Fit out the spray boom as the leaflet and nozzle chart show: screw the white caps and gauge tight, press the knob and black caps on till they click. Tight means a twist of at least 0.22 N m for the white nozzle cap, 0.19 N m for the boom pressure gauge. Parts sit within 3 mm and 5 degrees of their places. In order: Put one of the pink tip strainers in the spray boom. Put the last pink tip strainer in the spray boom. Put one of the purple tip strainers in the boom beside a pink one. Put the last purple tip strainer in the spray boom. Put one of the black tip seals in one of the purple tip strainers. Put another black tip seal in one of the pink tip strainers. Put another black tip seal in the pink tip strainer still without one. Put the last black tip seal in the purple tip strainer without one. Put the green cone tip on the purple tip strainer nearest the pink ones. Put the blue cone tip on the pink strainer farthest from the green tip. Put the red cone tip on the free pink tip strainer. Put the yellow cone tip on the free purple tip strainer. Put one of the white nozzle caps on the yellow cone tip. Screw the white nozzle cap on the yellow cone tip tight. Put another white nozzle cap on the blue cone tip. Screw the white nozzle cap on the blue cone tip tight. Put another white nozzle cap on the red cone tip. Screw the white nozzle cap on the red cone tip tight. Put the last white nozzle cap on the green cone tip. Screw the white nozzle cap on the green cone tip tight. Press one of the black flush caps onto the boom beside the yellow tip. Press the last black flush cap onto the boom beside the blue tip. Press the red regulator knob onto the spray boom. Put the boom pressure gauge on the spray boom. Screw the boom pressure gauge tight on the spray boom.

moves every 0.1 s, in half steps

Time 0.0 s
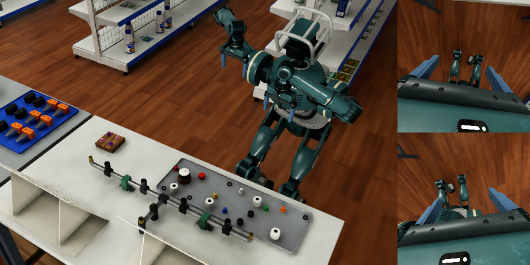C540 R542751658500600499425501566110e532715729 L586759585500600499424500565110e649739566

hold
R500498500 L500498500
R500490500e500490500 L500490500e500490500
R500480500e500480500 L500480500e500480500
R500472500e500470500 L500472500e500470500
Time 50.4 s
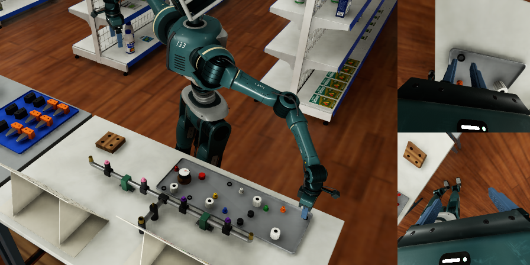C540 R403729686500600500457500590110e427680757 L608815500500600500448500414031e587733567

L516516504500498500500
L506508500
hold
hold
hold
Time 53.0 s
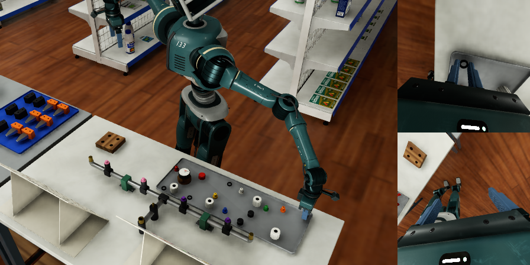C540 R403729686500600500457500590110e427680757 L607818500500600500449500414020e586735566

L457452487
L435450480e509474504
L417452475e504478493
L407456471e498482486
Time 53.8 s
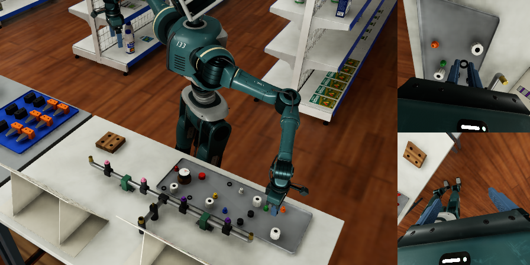C540 R403729686500600500457500590110e427681756 L572799489501600500449500414020e586725561

L403468470e476496457
L401470468501500502500e473490453
L403474468e468492449
L403478468e463494448
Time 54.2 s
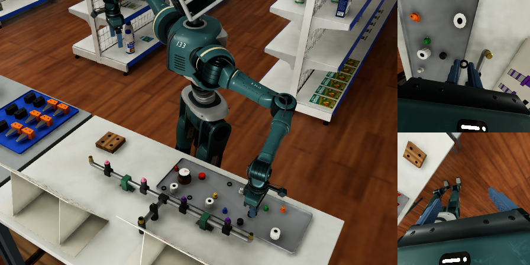C540 R403729686500600500457500590110e427681757 L551793482500600500449500414020e581723551

L403480470e459492447
L417488475e461492453
L434494478e465492462
L459502486
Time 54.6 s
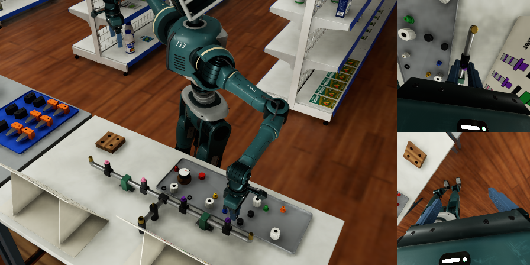C540 R403729686500600500457500590110e427680756 L534790476500600500449500414020e572722541

L478504494
L491504498
L498502499
hold
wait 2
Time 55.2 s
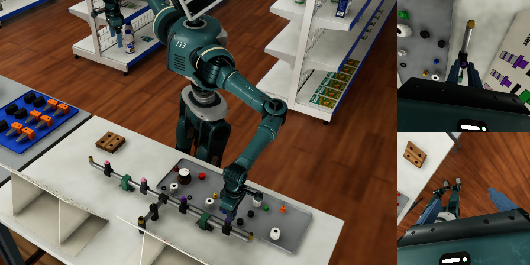C540 R403729686500600500457500590110e427680757 L533791476500600500449500414020e570721539

hold
hold
L491506506
L483512513
L485516512
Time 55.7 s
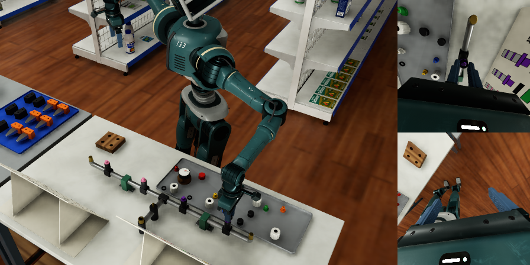C540 R403729686500600500457500590110e427680757 L531792477500600500449500414020e570721539

L491518506
L497520503
L498518501
L500510500
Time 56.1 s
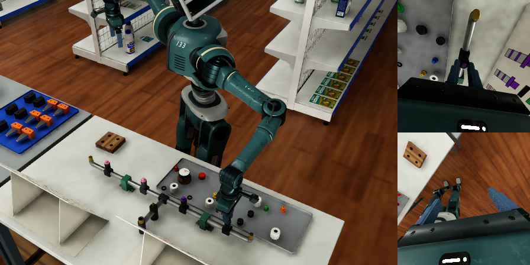C540 R403729686500600500457500590110e427680757 L530797478500600500449500414020e569721538

hold
hold
L500502500500500500515
L500502500500500500511
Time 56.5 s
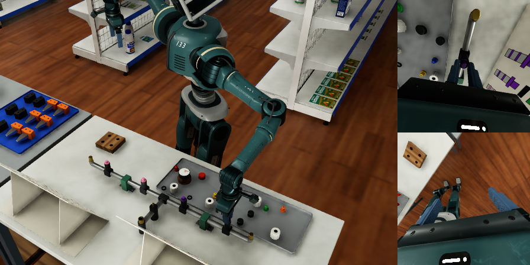C540 R403729686500600500457500590110e427680757 L530797478500600500449500414024e569721538

hold
hold
L500492500
L500480500
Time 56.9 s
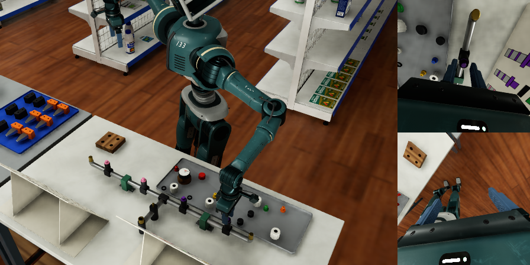C540 R403729686500600500457500590110e427680757 L530796478500600500449500414031e570721538

L502472508500492500500e511506511
L503464518500478500500e520512522
L503470541500466500500e529508530
L505488567500464500500e538506542
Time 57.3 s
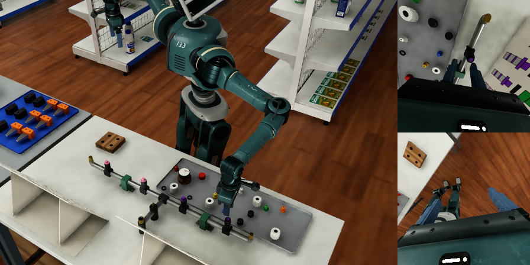C540 R403729686500600500457500590110e427681756 L530789484500600500465500406031e574722542

L510506584500464500500e546510556
L511518590500464500500e542510557
L510526593502464499500e538510558
L510532591502464501500e534512559
